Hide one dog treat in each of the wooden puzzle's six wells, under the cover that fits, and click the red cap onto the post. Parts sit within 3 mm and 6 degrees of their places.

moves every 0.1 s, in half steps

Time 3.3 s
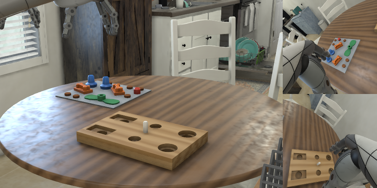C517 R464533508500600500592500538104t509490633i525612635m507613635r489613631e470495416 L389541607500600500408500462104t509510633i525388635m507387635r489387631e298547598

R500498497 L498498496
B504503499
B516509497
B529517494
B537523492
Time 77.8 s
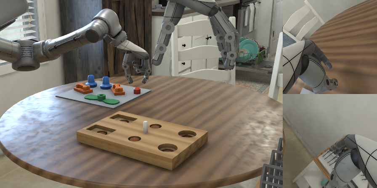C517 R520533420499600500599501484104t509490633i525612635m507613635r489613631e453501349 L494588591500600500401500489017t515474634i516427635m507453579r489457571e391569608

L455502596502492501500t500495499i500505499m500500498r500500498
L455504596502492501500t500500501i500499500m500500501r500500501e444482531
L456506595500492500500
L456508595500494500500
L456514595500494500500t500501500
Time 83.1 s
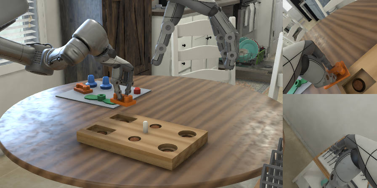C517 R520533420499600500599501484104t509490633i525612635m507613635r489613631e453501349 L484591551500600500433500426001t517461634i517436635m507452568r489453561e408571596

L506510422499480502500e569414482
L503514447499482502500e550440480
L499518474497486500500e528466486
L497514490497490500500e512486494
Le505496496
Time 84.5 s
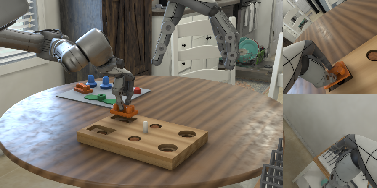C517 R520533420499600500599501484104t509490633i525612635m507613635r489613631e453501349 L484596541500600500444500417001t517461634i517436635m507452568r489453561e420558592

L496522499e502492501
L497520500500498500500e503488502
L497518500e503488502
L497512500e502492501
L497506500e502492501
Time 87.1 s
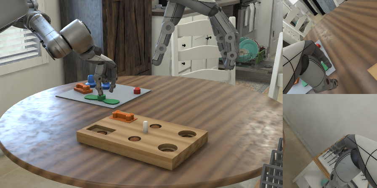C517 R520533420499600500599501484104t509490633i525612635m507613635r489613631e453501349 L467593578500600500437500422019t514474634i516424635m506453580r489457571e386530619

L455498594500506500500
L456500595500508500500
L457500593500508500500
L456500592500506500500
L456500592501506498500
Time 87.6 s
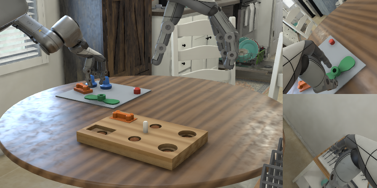C517 R520533420499600500599501484104t509490633i525612635m507613635r489613631e453501349 L455594603499600500432499427019t514474634i516424635m506453580r489457571e360524624

L456500592500506497500e423466499
L455502594498506499500
L455504594500508500500
L457506590501508498500
L462508577501506498500
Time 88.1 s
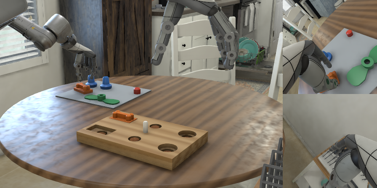C517 R520533420499600500599501484104t509490633i525612635m507613635r489613631e453501349 L445595626499600500428499431019t514474634i516424635m506453580r489457571e341516623

L470512563500506500500
L480516540500506500500
L488516519
L495510506
hold
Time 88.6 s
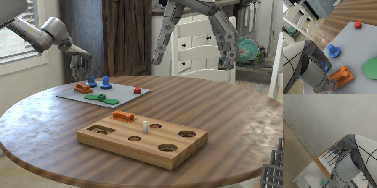C517 R520533420499600500599501484104t509490633i525612635m507613635r489613631e453501349 L439599638499600500424499434019t514474634i516424635m506453580r489457571e337515622

hold
hold
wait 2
L500498497
hold
L500496497
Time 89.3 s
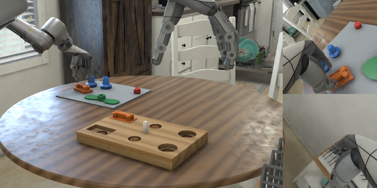C517 R520533420499600500599501484104t509490633i525612635m507613635r489613631e453501349 L439599638499600500425499434019t514474634i516424635m506453580r489457571e337515622

hold
hold
L498514499500502500500t500498500i500501500
L498528499t501495500i500505500
L498532499t501495500
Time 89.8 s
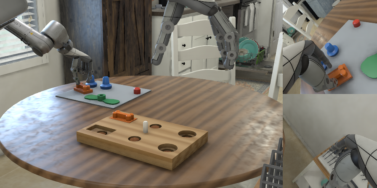C517 R520533420499600500599501484104t509490633i525612635m507613635r489613631e453501349 L439603638499600500424499435014t515471634i516427635m506453580r489457571e337516623

L498526499t501495500i500505500
L498516499t501496500i500505500
L498508499t501496500i500505500
Lt500496500i500505500
Lt501496500i501505500
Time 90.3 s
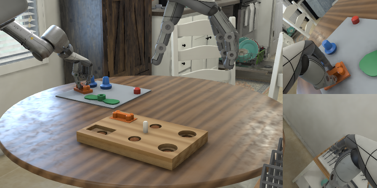C517 R520533420499600500599501484104t509490633i525612635m507613635r489613631e453501349 L439606638499600500424499435005t516465634i517434636m506453580r489457571e338519623

Lt501496500i501506500
Lt500499499i500502499
Lt500494498i500506498m500500498r500500499
Lt501488496i501510496m501500496r500500497
L498496499t501486496i502513496
L500480497t501486496m500500497r500500497
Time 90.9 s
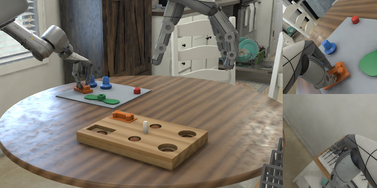C517 R520533420499600500599501484104t509490633i525612635m507613635r489613631e453501349 L439606638499600500424499435001t516463634i517437635m507453577r489457569e338519623

L504460491t501486496m500500497r500500497
L516450472500498500500t501487496i502513495m500500497r500500497
L530450450t501487496m500500497r500500497
L544456428500496500500t500487496m500500497r500499497e544502505
L551466413500494500500t501487496m500500497r500499497e557510508
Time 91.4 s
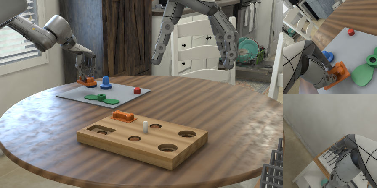C517 R520533420500600500599500484104t509490633i525612635m507613635r489613631e453501349 L444596630500600500425500434001t516462634i517437635m507453573r489457564e342516623

L552474404500494500500t501487496m500500497e574518505
L550480400500494500500t500487496m500500497r500499498
L545486396500494500500t500487496m500499497
L540490397500494500500t500487496r500499499
L538492396502494501500t500487496r500498499
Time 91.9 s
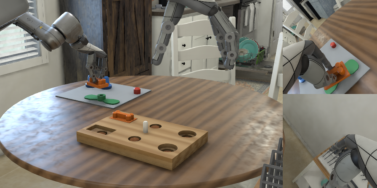C517 R520533420499600500599501484104t509490633i525612635m507613635r489613631e453501349 L459590601500600500429500429001t516462634i517437635m507452568r489455561e362523624

L535494394499494502500t500487496
L531496393500494500500t500487496e601522479
L526498392500494500500t500487496e603522470
L522498391500494500500t500487496e605526464
L517500390499494502500t500487496e606524455
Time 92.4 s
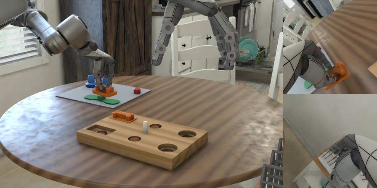C517 R520533420499600500599501484104t509490633i525612635m507613635r489613631e453501349 L468590572500600500434500425002t516462634i517438635m507452568r489453560e389530618

L515500391499494502500t500487496e601520449
L510502390500494500500t500487496e600518440
Re503500502 L506500389500494500500t500487496e599488432
Re503502502 L500502390t500487496e598456423
L496504389499496502500t500487496e592440414
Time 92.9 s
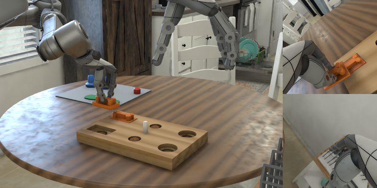C517 R520533420499600500599501484104t509490633i525612635m507613635r489613631e453501349 L471591542500600500438500421002t516462634i517438635m507452568r489453560e416528601

L493506392499494502500t500487496e587438405
L491508408500492500500t500487496e571454413
L491510426500494500500t500487496e555466421
L492516454499496502500t500487496e533486450
L496516479t500486496
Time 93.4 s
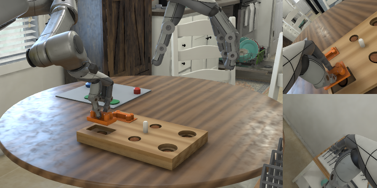C517 R520533419499600500599501484104t509490633i525612635m507613635r489613631e453500349 L469594519500600500443500418002t516462634i517438635m507452568r489453560e434517579

L496510495t500486496
Lt500486495
L497498500t500486495
L497498500500498500500t500487495
Lt499487496
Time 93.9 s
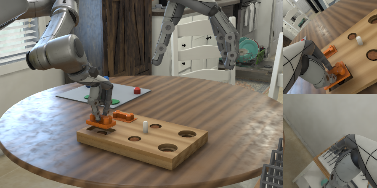C517 R520533420499600500599501484104t509490633i525612635m507613635r489613631e453500349 L469596518500600500443500418001t516462634i517437635m507452568r489453560e435519578

Lt499487496
Lt499487496
L497498500t499486496
Lt499486496
L496498502t499486496
Lt499486495
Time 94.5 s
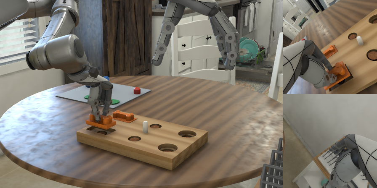C517 R520533419499600500599501484104t509490633i525612635m507613635r489613631e453500349 L469596518499600500444500417002t516462634i517438635m507452568r489453560e435519578

Lt499486495
Lt499487495
Lt499487496
L497504500t499487496
L497512500t499487496
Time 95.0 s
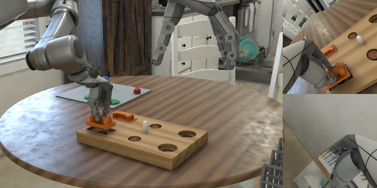C517 R520533420499600500599501484104t509490633i525612635m507613635r489613631e453500349 L469596518499600500444500417002t516463634i517438635m507452568r489453560e435519579

L497518500t499486496
L497520500t499486496
L497520500t499486496
L497516500t499486495
L497510500t499486495
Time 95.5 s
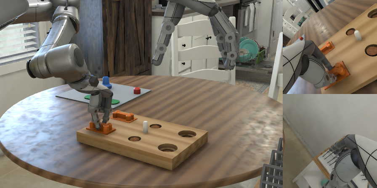C517 R520533420499600500599501484104t509490633i525612635m507613635r489613631e453500349 L469602518499600500444500417001t516462634i517437635m507452568r489453560e435523578

Lt499486495
Lt499487496
Lt499487496
Lt499487496
L499500502t499493498i501506498
Lt500499500i500499500
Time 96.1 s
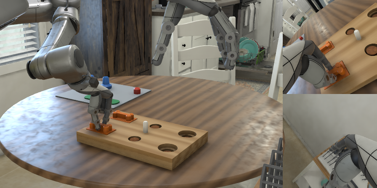C517 R520533420499600500599501484104t509490633i525612635m507613635r489613631e453500349 L469602518499600500444500417002t516463634i517437635m507452568r489453560e435524578

L497500500t500501500
hold
Lt500501500i500500499
Lt500501500i500499500
L498490503t499505500i499495500m500500501
L498472509t498510499i499491500m500500502r500502505
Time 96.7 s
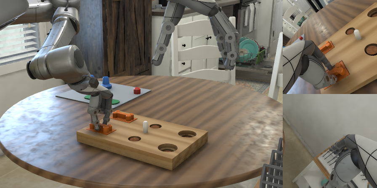C517 R520533420499600500599501484104t509490633i525612635m507613635r489613631e453500349 L469602518499600500444500417007t516466634i517434635m507452568r489453560e435523578

L497464528t498511499i499489500m500501507
L498466556t499510500i500489500m500501505r500501506e466468545
L497474583t499507500i500491500m500503505r500501506e449470564
L497482600m499500506r500501505e435478576
L494488608e427486577
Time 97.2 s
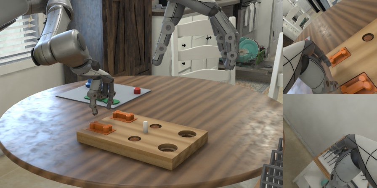C517 R520533420499600500599501484104t509490633i525612635m507613635r489613631e453501349 L469595532499600500444500417026t514479634i516419635m507454576r489456569e424516592

L493492610r500501502e422488574
L491494611e417490570
L490496610501498498500e417492563
L490498610m500500501e416492555
L490500610e417496547
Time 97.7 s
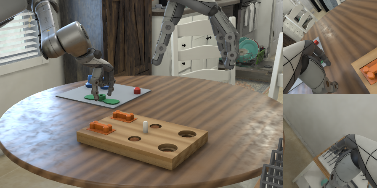C517 R520533420499600500599501484104t509490633i525612635m507613635r489613631e453500349 L467593565500600500444500417029t514480634i516417635m506453580r489457572e401513610

L487500610500498500500e415496543
L485500609e421496535
L484504608e422498531
L483508610e430498523
L483514600501498498500
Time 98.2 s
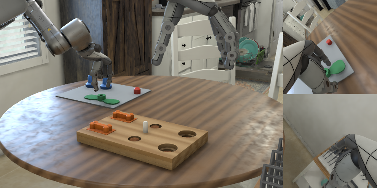C517 R520533420499600500599501484104t509490633i525612635m507613635r489613631e453501349 L463595595499600500445499417029t514480634i516417635m506453580r489457572e379512619

L486518582
L489522557
L493522530
L496518512
hold
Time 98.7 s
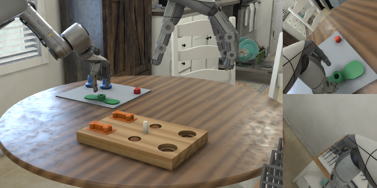C517 R520533420499600500599501484104t509490633i525612635m507613635r489613631e453501349 L461600609499600500445500416029t514480634i516417635m506453580r489457572e372514622

hold
hold
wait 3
L500498497
hold
hold
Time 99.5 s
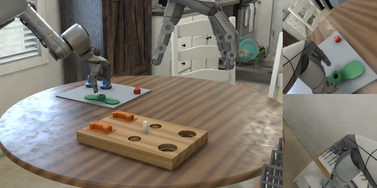C517 R520533420499600500599501484104t509490633i525612635m507613635r489613631e453501349 L461601608500600500445500416029t514480634i516417635m506453580r489457572e372514622

hold
L497514500t500498500i500503500
L497528500t501496500i500504500
L497530500i500504500
L496526502500498500500t501497500i500504500
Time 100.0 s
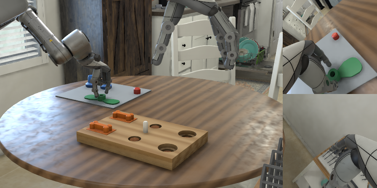C517 R520533420499600500599501484104t509490633i525612635m507613635r489613631e453501349 L461606608499600500446500416023t514477634i516421635m506453580r489457572e373517622

L497516500t501497500i500504500
L498508499i500504500
Lt501497500i500504500
L497500500i499504500
Lt500497500i499504500
Li500504500
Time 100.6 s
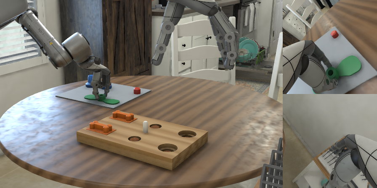C517 R520533420499600500599501484104t509490633i525612635m507613635r489613631e453501349 L461608608500600500446500416017t515473634i516426635m506453580r489457572e374519622

Lt500501500i501501500
Lt500496499i501506498m500500499r500499499
L498496499t500490498i501511497m500500496r500500497
L498482499t501486497i501513497r500500497e501486498
L500464497500502500500t501487497i501511497m500500497r500500497e497476498
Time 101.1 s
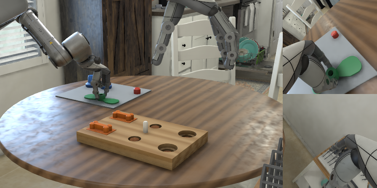C517 R520533420499600500599501484104t509490633i525612635m507613635r489613631e453501349 L461607608500600500446500416015t515472634i517429635m507453577r489457569e374518622

L505446486500510500500t501486497i501512497m500500497r500500497e494474498
L510436473500518500500t501488498i501510498m500500497r500500497e491470498
L518436453500528500500t501493499i501506499m500500497r500500497e502470494
L527442435500534500500t500495499i501505499m500500497r500499497e513476492
L532454421500536500500t500495499i501506499m500500497e527482490
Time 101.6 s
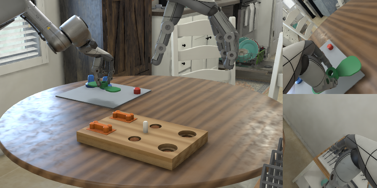C517 R520533420499600500599501484104t509490633i525612635m507613635r489613631e453501349 L465592599500600500430500428015t515472634i516428635m507453572r489456564e373510621

L534466415498536499500t500495499m500499498r500499498e536488489
L533476412497538500500t500495499r500499499e542492487
L533480412500538500500t501493498i501508498r500499499e550496483
L535486414500536500500t501491498i501509498m500500499r500499499e554498481
L536490412498536499500t501493499i501507498m500500498r500499499e552498481
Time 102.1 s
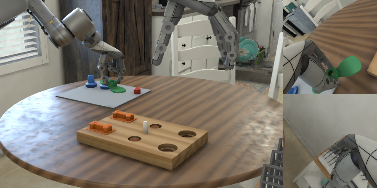C517 R520533420499600500599501484104t509490633i525612635m507613635r489613631e453501349 L475585575499600501410499457015t515472634i517428636m507452570r489454562e385508617

L535492411498538499500t501492499i501509498r500499499
L535496411498538499500t501490498i501510497
L536496412498536499500t501488497i501511497r500500499
L533498412498536499500t501487497i501512497e560502467
L535500411498536499500t502486496i502513496e558498466
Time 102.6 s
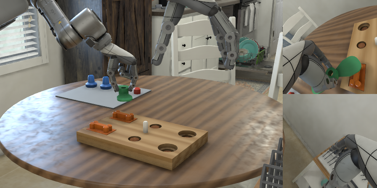C517 R520533420499600500599501484104t509490633i525612635m507613635r489613631e453501349 L485585553499600500401499487015t515472634i516429635m507452568r489454561e400508610

L535500411498538499500t501486496m500499499
L536500412498538499500t501487497
L535502414498536499500t501487497
L533504412498536499500t501487497e560504450
L532506414498536499500t501486497i501512497e558500446
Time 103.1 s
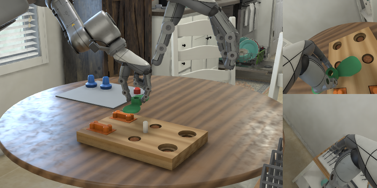C517 R520533420499600500599501484104t509490633i525612635m507613635r489613631e453501349 L496586526499600501403499526015t515472634i517429635m507451567r489454560e416508598

L529510424498536499500t501486497e550502450
L525514441498536499500t501486497
L514516465498530499500t501487497i502513497
L504516488498522499500t501487497
L498510499t501487496
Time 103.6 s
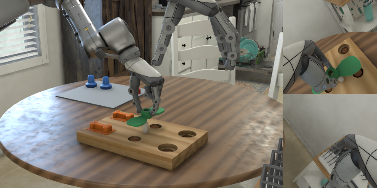C517 R520533419499600500599501484104t509490633i525612635m507613635r489613631e453501349 L502590512499600501415499553015t515471634i516428635m507451567r489454560e425508588

Lt501489497i502511497
Lt501491498i502510498
Lt500496499i500506498
Lm500501501r500500501
Li500506499m500501502
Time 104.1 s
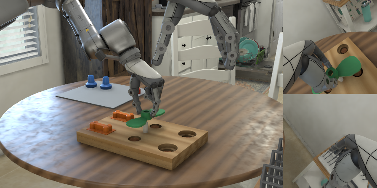C517 R520533419499600500599501484104t509490633i525612635m507613635r489613631e453501349 L502590512499600500416499554016t515472634i516428635m507451568r489454561e425509589

Lt501494499i501505499m500501502
L496498502
hold
hold
Lm500500501r500501501
hold
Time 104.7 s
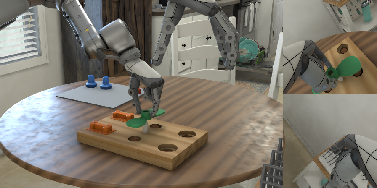C517 R520533420499600500599501484104t509490633i525612635m507613635r489613631e453501349 L502591512499600500416499554015t515472634i516428635m507452570r489454562e425509589

L496500502
L494504501500498500500
L493508500500496500500
L494512501
L496518502501498498500
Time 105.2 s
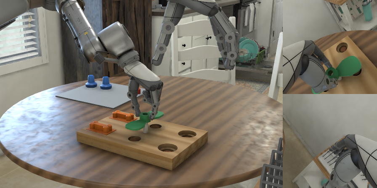C517 R520533420499600500599501484104t509490633i525612635m507613635r489613631e453501349 L501592512499600500415499552015t515472634i516428635m507452570r489455562e425511589

L497524500
L497528500
L497528500
L497522500
L496516502
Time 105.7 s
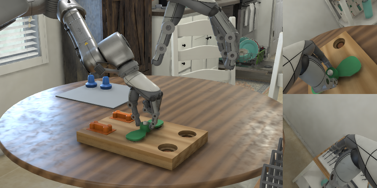C517 R520533420499600500599501484104t509490633i525612635m507613635r489613631e453501349 L501600512500600501414499551015t515472634i516428635m507452570r489455562e426518590

hold
L497500500
hold
hold
L497500500t500496499i500505499
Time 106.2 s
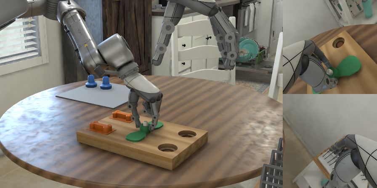C517 R520533420499600500599501484104t509490633i525612635m507613635r489613631e453501349 L501601512500600501414499551015t515472634i516428635m507452570r489455562e426519590

Lt500499500i500502500
L497500500t500501500i500499500
hold
Lt500501500i500499500
L498496503t500501500i500499500
L496482505t499503500i500497500
L493466512t499505500i500494500m500500502r500501503e493468502
